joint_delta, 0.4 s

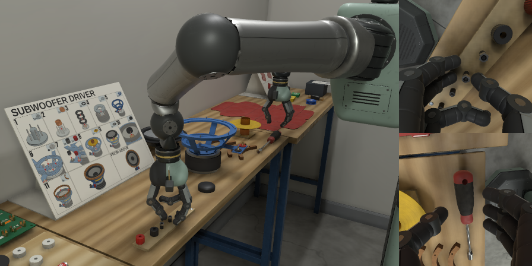R joints 114 75 -129 118 -73 -2 -48, 401 -406 930, -1 0 -100, -100 2 1, 44, tips 0 -32 145, 23 30 147, 0 30 147, -23 30 146. L joints 100 63 -124 112 -66 -3 -14, 430 357 880, -4 -1 -100, 87 48 -4, 17, tips 0 16 145, 23 -15 147, 0 -18 147, -23 20 108. Torso joints 783. Base. Camera -15 1076 1380, 43 -84 -32, -88 -47 3

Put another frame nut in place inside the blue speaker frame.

R500500500500500500500501t500499500i500500500m500500500r500500500 L500500500500500500501483t500495500i500500500m500508500r500500500 B500500500
